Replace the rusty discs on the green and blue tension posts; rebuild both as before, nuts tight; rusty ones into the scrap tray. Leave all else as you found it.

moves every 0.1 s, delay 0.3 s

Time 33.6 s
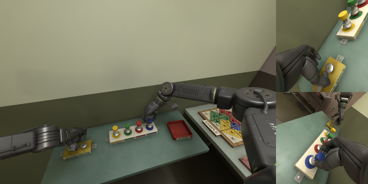C534 R517617354502600501408502461021t514524604i520557605m505557605r491535547l482535543e587555315 L432625326500600500487500401024t513486591i513435592m505463563r492466556l482468550e381548254

R500499499500516500500t499499500i500502500m500502500e510496496
R500499499500533500500t499498500i500503500m500503500
R500499499500550500500t499497500i500504500m500504500
R501499499500563500500i500502500m500501500e535484478
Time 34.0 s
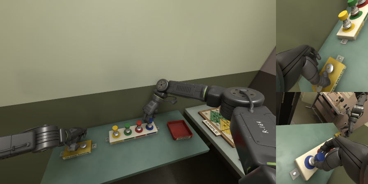C534 R517617354500600500420500440024t515522605i520558605m505558605r491535547l482535543e582557317 L432624326500600500487500401024t513486591i513435592m505463563r492466556l482468550e380548254

R501499499500568500500t500497500r500500503l500499502
R500498498500566501500t499498500m501500500r500499503l500499503
R499498497501560502500r500499506e511477489
R498498496501556503500m500501500l501498503e508494493
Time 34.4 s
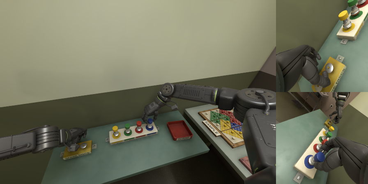C534 R517618354502600500401502484030t514519605i520562605m505562605r491535547l482535543e591554312 L432625326500600500487500401024t513486591i513435592m505463563r492466556l482468550e380549254

R497498497501560502500e505512498
R498497499501566502500r500500502l501499502
R499497502503571501500
R499496503503573501500l500500501e467501523
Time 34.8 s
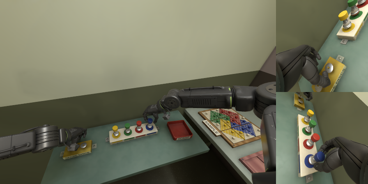C534 R518618354502600499414503552032t513517605i520562605m506562605r492534553l482533546e597547307 L432625326500600500487500401024t513486591i513435592m505463563r492466556l482468550e381548254

R499497502503574501500r500500501e450486529
R499498501502574500500l500500501e434468530
R500498500502573498500e420449525
R501497501501571497500t500504500i499497500m500498500l500501501e412443516
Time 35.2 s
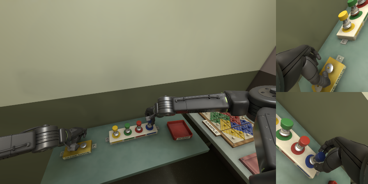C534 R517618353501600497473503596032t513517605i520562605m505562605r492533555l482532548e593551310 L432625326500600500487500401024t513486591i513435592m505463563r492466556l482468550e380548254

R502495501502562497500t500506500i499495500m500496500e421452507
R502495501502549498500i500495500m500496500e439469502
R502496500501531498500t500505500i500495500m500496500e462484500
Rt500500499i500501500m500495500e480493500
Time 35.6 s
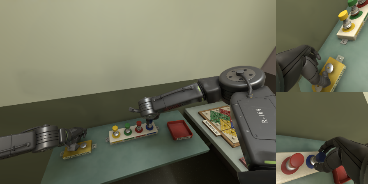C534 R516618353498600498551503586031t513518605i520561605m505562605r492533555l482532549e571538319 L432625326500600500487500401024t513486591i513435592m505463563r492466556l482468550e381548254

Rt500502499i500499500m500499500
Rt501509498i499497499m500498499r500500499l500500499
Rt501515496i499493498m500496498r500500497l500500498
Rt501512497i499495498l501500498
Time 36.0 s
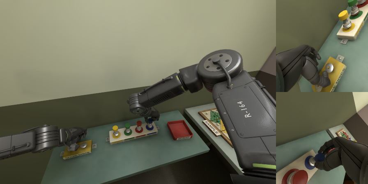C534 R517617354500600500583500556024t513521605i520557606m505558605r492533555l482533550e556530319 L432625326500600500487500401024t513486591i513435592m505463563r492466556l482468550e381548254

R501499500500494500500i500495499l501501498e499496498
R501499499500483500500t501511497r500500498l501501498
R501499500500467500500t501512497r500500498l500500498e514488494
R501499500500450501500t500514496i499494498m500495498r500500498l500500498
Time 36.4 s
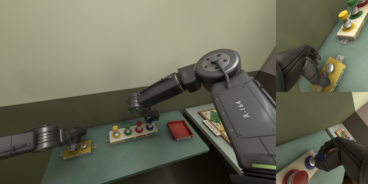C534 R517617354500600500584500555022t513523604i520556605m505557605r492533553l482533548e555530319 L432625326500600500487500401024t513486591i513435592m505463563r492466556l482468550e381548254

R501499499500438501500r500500498l500500498e557508492
R501500498500431501500t501516495m500495498r500500498e577530490
R501499499500429501500i499494499r500501498l500500498e585547485
R501499499501428501500t501515496m500494498l500501498e582552478
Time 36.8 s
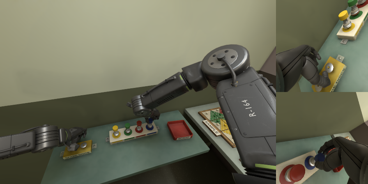C534 R517617354500600500563500578021t513522604i520555605m505557605r492533551l482533546e559527317 L432625326500600500487500401024t513486591i513435592m505463563r492466556l482468550e381548254

R502499500502429501500r500501499e567549475
R502499500502431501500e549537477
R502499500501434501500
R502499501501439502500t502514496i499493498r500501499
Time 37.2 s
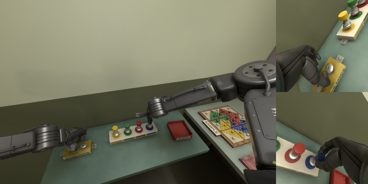C534 R516617354500600497490503599021t512523604i520556605m505557605r492534549l482534543e584538313 L431625326500600500487500401024t513486591i513435592m505463563r492466556l482468550e380548254

R501499502501443503500
R501499502501443503500
R500499501501439503500
R499499501500434503500e477524518
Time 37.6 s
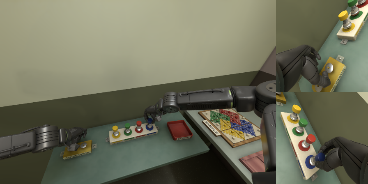C534 R517617353503600498424503565021t513524604i520556605m505558605r492535548l482535543e596546307 L432625326500600500487500401024t513486591i513435592m505463563r492466556l482468550e381548254

R499499500499430503500t498514496i499491498r499501499
R499498500499434503500
R499498499499445503500
R499498499499462502500t499507498i499495499m500497499e471506515
